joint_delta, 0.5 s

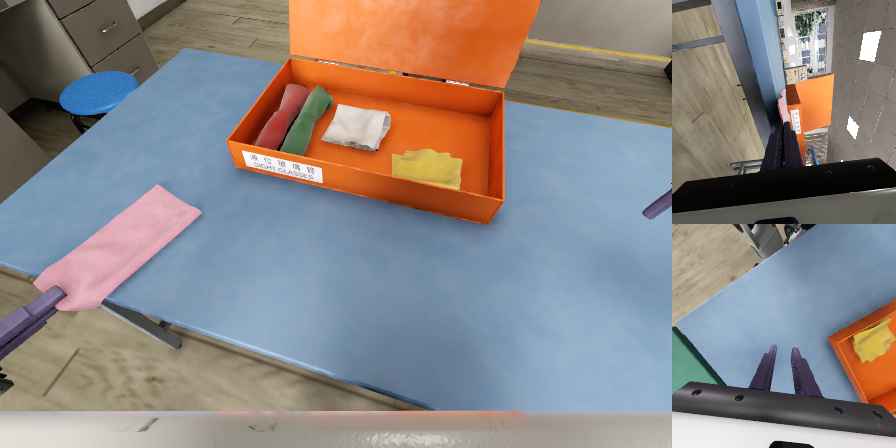R joints 144 78 -122 121 -71 102 -81, 334 -359 196, 0 0 -100, 84 55 0, 27. L joints 137 147 -146 88 -33 67 -23, 326 429 1, 82 -57 -3, 2 -2 100, 3. Torso joints 302. Base. Head 0 55. Camera 142 0 460, 57 0 -82, 0 -100 0

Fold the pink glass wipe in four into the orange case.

R500500500500499499500500 L379428532594560407517498 B500500500
